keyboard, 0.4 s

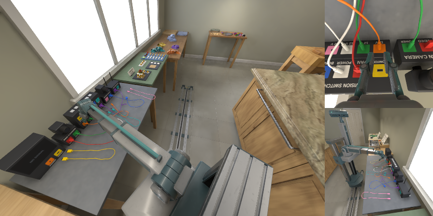R -616 701 535, -48 87 12, -25 0 -97, 23. Base. Camera 805, 0 73 69, 100 0 0

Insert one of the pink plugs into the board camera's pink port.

> d48 r26 w57 e1
